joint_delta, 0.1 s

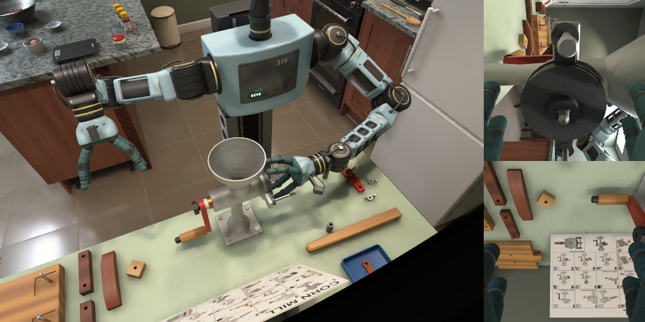R joints 116 122 -73 125 100 -100 -86, 300 -489 292, 50 0 -87, 0 100 0, 112, tips 19 -66 131, 19 66 131, -19 66 131, -19 -66 131. L joints 53 35 -78 108 -31 20 -91, 388 -131 169, -1 -100 0, -1 0 100, 112, tips 19 66 131, 19 -66 131, -19 -65 131, -19 66 131. Torso joints 701. Base. Camera 835 -348 832, -62 21 -76, 37 93 -5

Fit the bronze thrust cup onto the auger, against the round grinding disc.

Rt500500500i500500500m500500500r500500500 L492525511512504515496499t500500500i500500500m500499500r500501500 B500500500
